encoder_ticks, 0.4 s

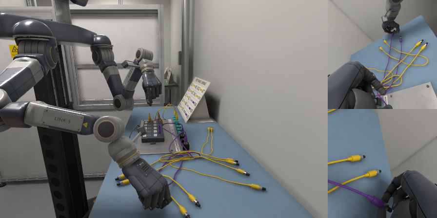R joints 64 62 -94 72 44 -46 34, 580 -395 29, 0 0 -100, 97 -22 0, 2, tips 18 35 106, 18 58 107, 6 44 63, -10 41 57, -22 41 51. L joints -24 36 4 107 19 -110 -23, 440 -10 220, 0 0 -100, -57 82 0, 9, tips 15 -30 124, 15 -65 126, 7 -44 75, -10 -40 66, -21 -39 60. Torso joints 670. Base. Camera 715 -768 405, -25 93 -26, 97 26 -1
2778,2751,983,2862,2547,1529,2433,2,18,35,106,18,58,107,6,44,63,-10,41,57,-22,41,51,1775,2460,2089,3262,2263,797,1788,9,15,-30,124,15,-65,126,7,-44,75,-10,-40,66,-21,-39,60,670,0,0,2048

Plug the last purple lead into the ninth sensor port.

2782,2758,987,2874,2552,1518,2433,0,19,46,101,20,48,102,6,44,64,-11,42,56,-21,41,51,1773,2470,2087,3259,2262,791,1793,11,15,-28,125,15,-67,126,7,-43,74,-10,-41,65,-21,-39,60,670,0,0,2048
